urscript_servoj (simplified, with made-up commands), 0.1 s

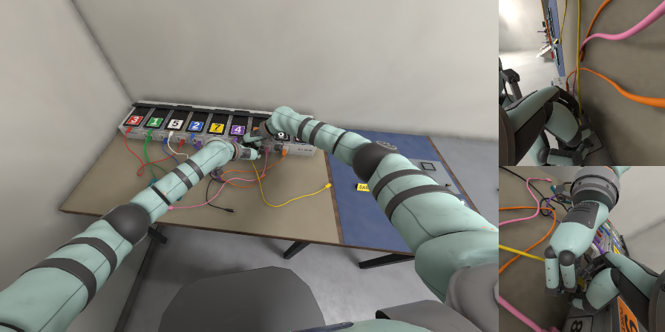R joints 68 35 -62 58 115 -54 -42, 615 -94 781, 9 4 -100, 28 96 6, 5, tips 17 27 91, 16 51 92, 6 38 52. L joints 56 10 -45 63 69 -41 -72, 598 -96 782, 70 -18 -69, 26 97 1, 0, tips 19 -32 88, 16 -49 89, 6 -37 57. Torso joints 219. Base. Head -9 46. Camera 149 -12 1332, 57 -10 -81, -15 -99 2
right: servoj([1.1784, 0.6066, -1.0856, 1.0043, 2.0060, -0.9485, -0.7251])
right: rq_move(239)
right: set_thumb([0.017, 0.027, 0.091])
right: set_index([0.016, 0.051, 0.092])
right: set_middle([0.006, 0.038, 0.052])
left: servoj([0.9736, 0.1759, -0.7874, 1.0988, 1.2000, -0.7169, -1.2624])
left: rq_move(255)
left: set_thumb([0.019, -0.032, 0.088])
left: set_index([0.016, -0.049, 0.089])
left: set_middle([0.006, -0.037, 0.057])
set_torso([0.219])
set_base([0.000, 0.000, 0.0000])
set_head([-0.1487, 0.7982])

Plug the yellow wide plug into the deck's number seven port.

right: servoj([1.1778, 0.6106, -1.0877, 1.0092, 2.0012, -0.9436, -0.7176])
right: rq_move(255)
right: set_thumb([0.018, 0.041, 0.084])
right: set_index([0.018, 0.037, 0.082])
left: servoj([0.9699, 0.1883, -0.7854, 1.1300, 1.1879, -0.7344, -1.2305])
left: rq_move(193)
left: set_thumb([0.013, -0.016, 0.091])
left: set_index([0.013, -0.064, 0.091])
left: set_middle([0.006, -0.037, 0.062])
set_base([0.000, 0.000, -0.0003])
